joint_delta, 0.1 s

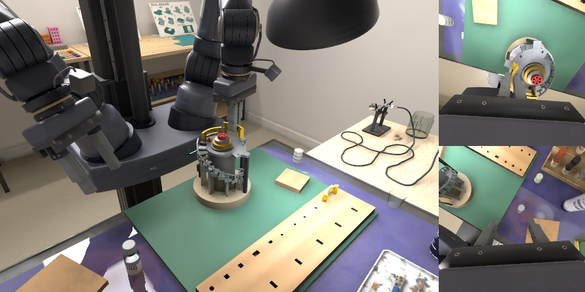R joints -46 -14 -50 125 -20 45 -32, 363 -260 199, 35 25 -91, 57 -82 0, 61. L joints -49 19 -20 114 -13 59 50, 343 71 179, 0 0 -100, 23 -97 0, 6. Torso joints 444. Base. Camera 795 -361 488, -66 56 -51, 65 76 0

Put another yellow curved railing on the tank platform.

L501500500503500493500501 B500500500
